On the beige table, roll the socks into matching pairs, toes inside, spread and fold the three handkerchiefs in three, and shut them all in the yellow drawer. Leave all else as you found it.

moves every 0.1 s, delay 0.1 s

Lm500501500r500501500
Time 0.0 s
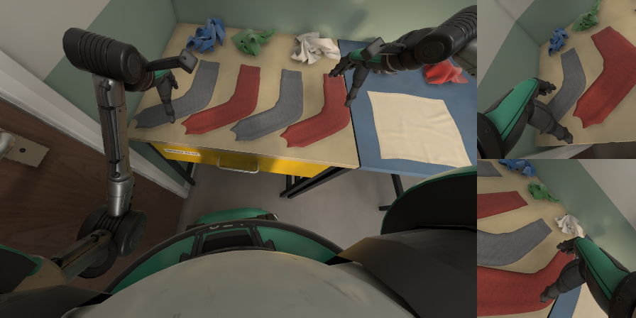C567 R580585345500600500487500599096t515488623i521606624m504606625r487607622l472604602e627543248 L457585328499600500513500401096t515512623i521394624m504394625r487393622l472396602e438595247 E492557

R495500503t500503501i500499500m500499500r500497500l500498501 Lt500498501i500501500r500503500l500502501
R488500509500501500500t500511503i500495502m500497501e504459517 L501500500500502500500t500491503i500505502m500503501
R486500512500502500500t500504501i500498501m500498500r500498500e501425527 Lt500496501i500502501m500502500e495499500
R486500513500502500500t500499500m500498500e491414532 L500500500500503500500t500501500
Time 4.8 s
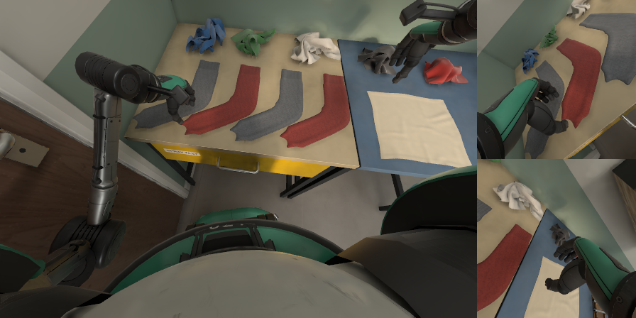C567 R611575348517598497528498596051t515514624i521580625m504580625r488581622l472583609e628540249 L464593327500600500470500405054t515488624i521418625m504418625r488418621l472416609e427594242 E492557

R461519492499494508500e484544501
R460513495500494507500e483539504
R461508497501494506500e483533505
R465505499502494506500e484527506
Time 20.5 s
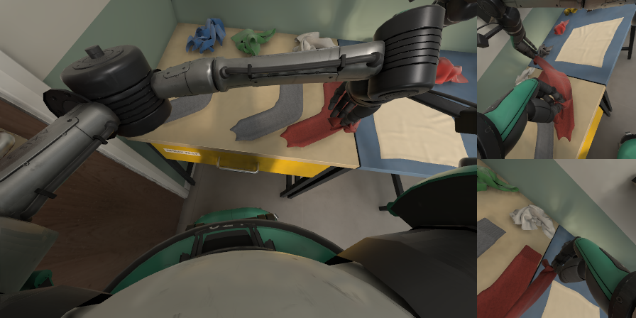C567 R607576366499600500512500599000t513550620i518555625m504556625r488550622l473552609e614562266 L563575306500600500433499426000t517451621i528444626m503445625r488450622l472448609e463543292 E492557

R496513503 L496512503500496500500e496493502
R494517505 L494516504500496500500e494492503
R491519506 L491519506500496500500e491491503
R490520506 L490520507500496500500e490498503
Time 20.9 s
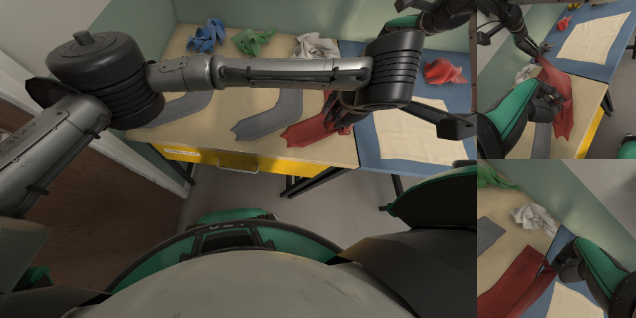C567 R605581368500600500512500599000t513550620i518555625m504556625r488550622l473552609e613564266 L562580308500600500437500422000t517451621i528444626m503445625r488450622l472448609e462539293 E492557

R492512505 L493511505
L497505501
hold
hold
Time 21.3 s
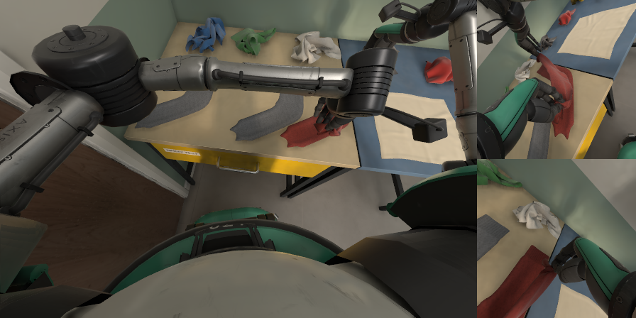C567 R603585369500600500512500599000t513550620i518555625m504556625r488550622l473552609e612566266 L560584309500600500439500420000t517451621i528444626m503445625r488450622l472448609e460538294 E492557

R500499499
hold
hold
R500499499
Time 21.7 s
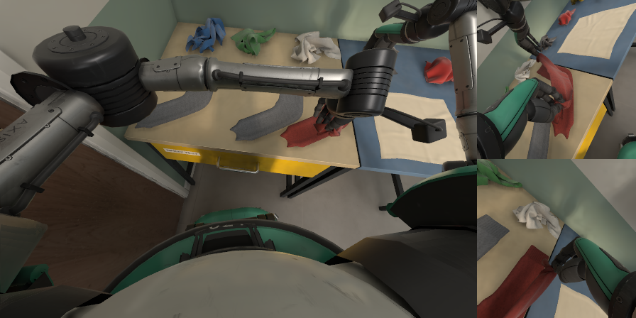C567 R603585369500600500512500599000t513550620i518555625m504556625r488550622l473552609e612566266 L560584309500600500439500421000t517451621i528444626m503445625r488450622l472448609e460539294 E492557

hold
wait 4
R500500500 L499500500
R498505501 L498505501500499500500
R497511502 L497511502500497500500
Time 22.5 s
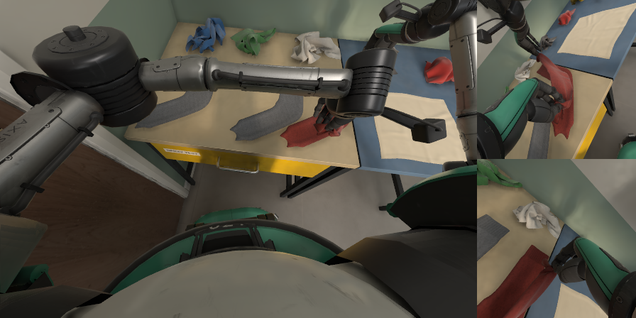C567 R603585369500600500512500599000t513550620i518555625m504556625r488550622l473552609e612566266 L559584309500600500439500421000t517451621i528444626m503445625r488450622l472448609e459539294 E492557

R495515503 L496515503500497500500
R495514504 L495514503500497500500
R494514504 L494513504500497500500
R494513504 L494513503500496500500e496512497
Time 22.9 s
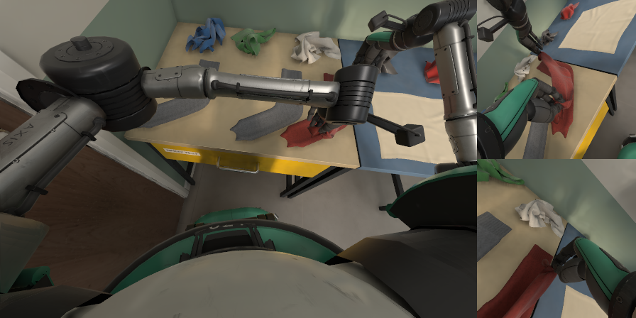C567 R601591370500600500512500599000t513550620i518555625m504556625r488550622l473552609e610568266 L558590311500600500443500418000t516451621i528444626m503445625r488450622l472448609e459541294 E492557

R493512505 L493513504500496500500e495518496
R493512506 L492513505500497500500e494516496
R492512507 L490513506500497500500
R491512508 L489512506500497500500
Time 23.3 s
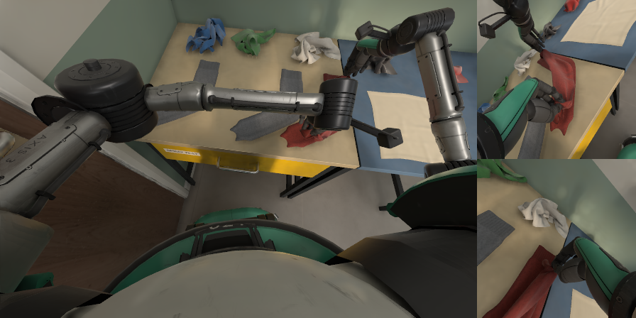C567 R598597373500600500512500599000t513550620i518555625m504556625r488550622l473552609e608570267 L555596313500600500447499415000t516451621i528444626m503445625r488450622l472448609e457547293 E492557

R490512508 L489512505500497500500
R491511508 L490511506500497500500e492511498
R492511507 L491511505500497500500e493515496
R493511507 L491511504500497500500e494515495
